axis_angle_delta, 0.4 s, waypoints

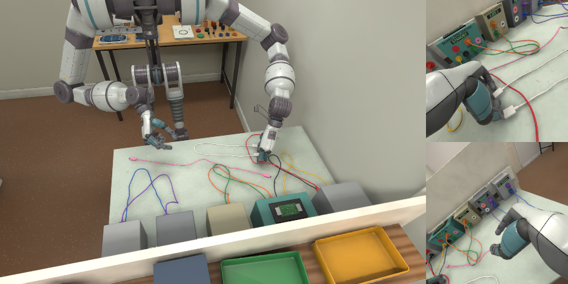R 477 27 130, 43 77 -47, 81 -56 -18, 16, tips 21 33 153, 23 83 155, 8 55 93. L 525 435 -1, -6 -14 -99, -94 33 1, 14, tips 24 -34 133, 26 -82 135, 9 -54 92. Base. Camera 1180 28 943, -63 17 -76, 21 98 4

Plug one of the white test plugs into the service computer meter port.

right position: 0.0 0.0 0.0; gripper: 1.6; thumb: 0.0 0.0 0.0; index: -0.1 0.0 0.0; middle: 0.0 0.0 0.0
left position: 0.0 0.0 -0.3; rotation: -0.84 -0.47 0.27 0.1; gripper: 0.7; thumb: 0.1 -0.5 0.0; index: 0.1 0.5 0.0; middle: 0.0 0.0 0.0
base: 0.0 0.0 0.0
